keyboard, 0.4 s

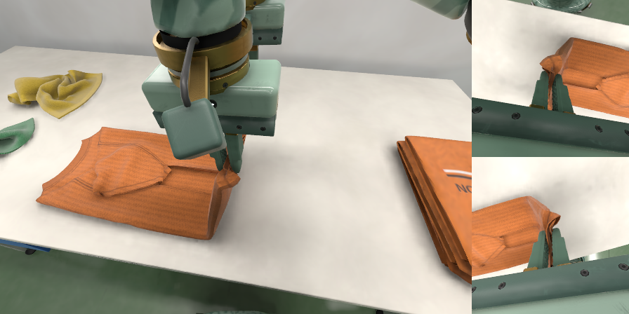R 22 202 330, 10 99 -3, 98 -10 -19, 8. L -9 204 153, 10 99 -2, -97 10 20, 8. Base. Head 0 52. Camera 1236, 0 79 62, 100 0 0

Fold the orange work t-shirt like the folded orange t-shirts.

R> x3 L> d1 x3 B 6 31 0.0
